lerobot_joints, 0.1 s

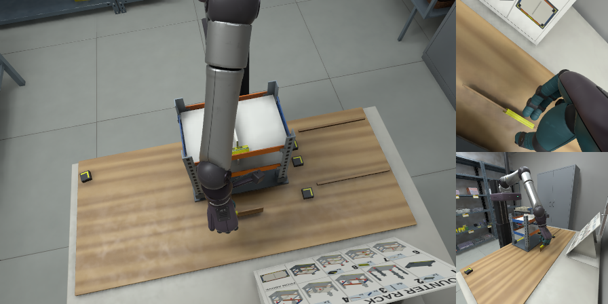R joints 9 88 -13 55 36 26 -38, 640 -132 77, -36 0 -93, 93 0 -36, 22, tips 15 14 125, 20 49 122, 5 52 124, -10 40 66, -21 39 60. Torso joints 974. Base. Camera 930 -140 992, -47 4 -88, 19 98 -5
{"j1.pos": 8.8, "j2.pos": 87.7, "j3.pos": -12.6, "j4.pos": 54.7, "j5.pos": 35.7, "j6.pos": 26.1, "j7.pos": -38.2, "grip.pos": 23, "thumb_x.pos": 14.7, "thumb_y.pos": 13.5, "thumb_z.pos": 125.2, "index_x.pos": 20.3, "index_y.pos": 49.3, "index_z.pos": 122.4, "middle_x.pos": 4.6, "middle_y.pos": 51.8, "middle_z.pos": 123.7, "ring_x.pos": -10.0, "ring_y.pos": 40.3, "ring_z.pos": 65.9, "little_x.pos": -21.0, "little_y.pos": 38.8, "little_z.pos": 59.7, "t1.pos": 973.6, "forward.pos": 0.0, "left.pos": 0.0, "turn_left.pos": 0.0}

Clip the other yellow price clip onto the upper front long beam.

{"j1.pos": 9.1, "j2.pos": 90.9, "j3.pos": -12.6, "j4.pos": 51.6, "j5.pos": 35.6, "j6.pos": 25.8, "j7.pos": -37.7, "grip.pos": 23, "thumb_x.pos": 14.5, "thumb_y.pos": 13.3, "thumb_z.pos": 125.2, "index_x.pos": 20.3, "index_y.pos": 49.5, "index_z.pos": 122.5, "middle_x.pos": 4.6, "middle_y.pos": 52.0, "middle_z.pos": 123.8, "ring_x.pos": -10.0, "ring_y.pos": 40.4, "ring_z.pos": 65.2, "little_x.pos": -20.8, "little_y.pos": 39.2, "little_z.pos": 59.5, "t1.pos": 973.6, "forward.pos": 0.0, "left.pos": 0.0, "turn_left.pos": 0.0}
